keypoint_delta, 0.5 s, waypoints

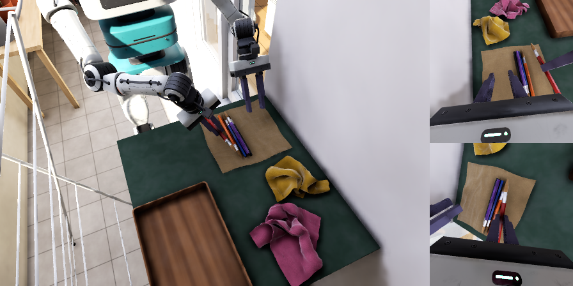R -13 717 558, 39 91 14, -76 40 -51, 11. L 122 686 634, 17 81 -55, -93 -5 -36, 40. Base. Camera 784, -3 82 57, 100 3 0

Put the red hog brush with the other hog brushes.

R525515523515494480518493494 L500500500 B500500500
